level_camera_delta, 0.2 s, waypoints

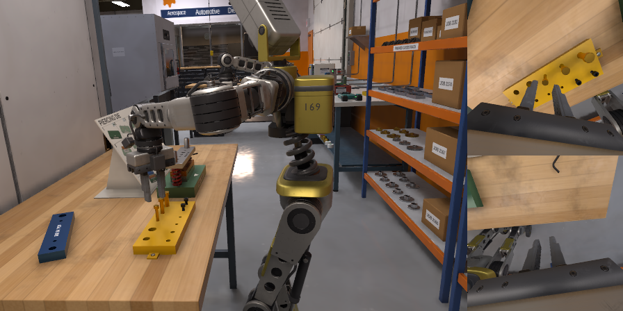R -34 200 1599, 0 100 0, -7 0 100, 18. L -221 327 878, 0 100 0, 75 0 66, 30. Base. Camera 1283, -1 25 97, 100 4 0

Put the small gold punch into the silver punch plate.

R500500500 L500517500500500500500 B500500500
